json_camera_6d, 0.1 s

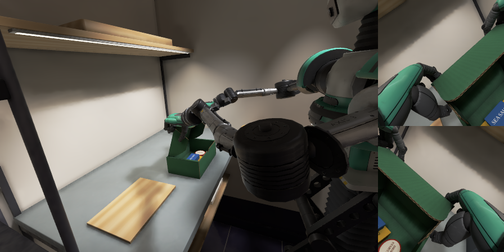R 38 -18 920, -38 89 26, -92 -39 -3, 48, tips 15 16 125, 23 80 126, 6 78 125, -10 41 66, -22 39 60. L -56 36 745, -21 76 61, 67 57 -48, 48, tips 14 -16 125, 24 -78 125, 7 -79 125, -10 -40 66, -21 -39 60. Base. Camera 441, -8 -95 -30
{"right": {"position": [0.038, -0.018, 0.920], "rotation": [-0.076, 0.254, -0.964, -0.921, -0.388, -0.030], "gripper": 0.048, "thumb": [0.015, 0.016, 0.125], "index": [0.023, 0.080, 0.126], "middle": [0.006, 0.078, 0.125], "ring": [-0.010, 0.041, 0.066], "little": [-0.022, 0.039, 0.060]}, "left": {"position": [-0.056, 0.036, 0.745], "rotation": [0.713, -0.309, 0.629, 0.668, 0.571, -0.477], "gripper": 0.048, "thumb": [0.014, -0.016, 0.125], "index": [0.024, -0.078, 0.125], "middle": [0.007, -0.079, 0.125], "ring": [-0.010, -0.040, 0.066], "little": [-0.021, -0.039, 0.060]}, "base": [0.000, 0.000, 0.000]}

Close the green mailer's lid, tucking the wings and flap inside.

{"right": {"position": [0.052, -0.002, 0.919], "rotation": [-0.076, 0.253, -0.965, -0.922, -0.386, -0.029], "gripper": 0.048, "thumb": [0.016, 0.015, 0.125], "index": [0.023, 0.078, 0.125], "middle": [0.006, 0.078, 0.125], "ring": [-0.010, 0.041, 0.066], "little": [-0.021, 0.039, 0.060]}, "left": {"position": [-0.043, 0.050, 0.744], "rotation": [0.713, -0.310, 0.629, 0.669, 0.570, -0.477], "gripper": 0.048, "thumb": [0.017, -0.016, 0.125], "index": [0.024, -0.078, 0.125], "middle": [0.007, -0.079, 0.125], "ring": [-0.010, -0.040, 0.065], "little": [-0.021, -0.039, 0.060]}, "base": [0.000, 0.000, 0.000]}
